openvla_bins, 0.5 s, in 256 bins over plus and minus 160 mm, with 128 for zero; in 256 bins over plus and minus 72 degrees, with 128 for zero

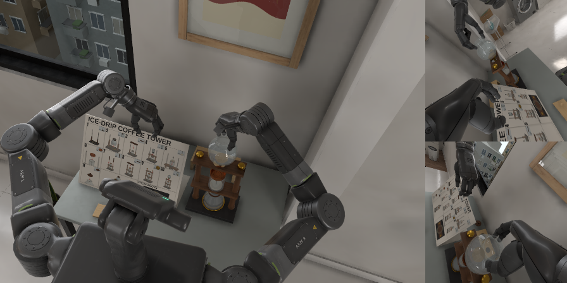R 43 -6 1168, -11 65 75, -39 -72 57, 50, tips 15 15 124, 24 80 126, 6 79 125, -10 42 56, -22 41 51. L -228 -33 1250, -9 64 77, -99 -14 0, 38, tips 14 -20 125, 24 -73 125, 6 -73 126, -9 -40 65, -22 -39 59. Base. Camera 2037, 9 -64 -76

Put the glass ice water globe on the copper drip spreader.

127 131 132 128 128 128 94 128 128 128 128 128 128 128 128 128 128 128 128 128 128 128 128 128 128 128 128 128 100 128 128 128 128 128 128 128 128 128 128 128 128 128 128 128 128 128 128
